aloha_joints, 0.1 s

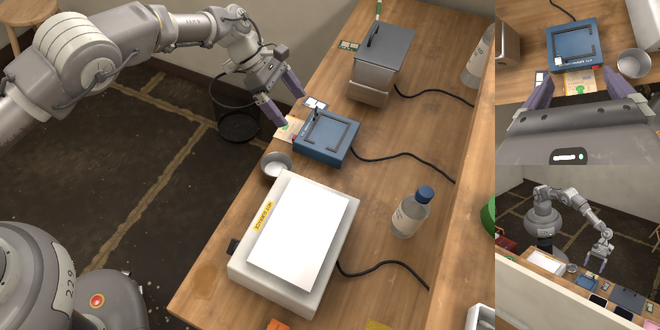R joints -23 63 11 54 -58 63 -80, 720 196 80, 47 -48 -74, -71 -71 0, 94. Torso joints 45. Camera 450 -373 715, 16 56 -81, 96 -30 -1
[-0.393, 1.104, 0.194, 0.939, -1.018, 1.098, -1.399, 1.00, 0.045]

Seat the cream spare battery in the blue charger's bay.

[-0.406, 1.133, 0.174, 0.944, -1.040, 1.073, -1.356, 1.00, 0.045]
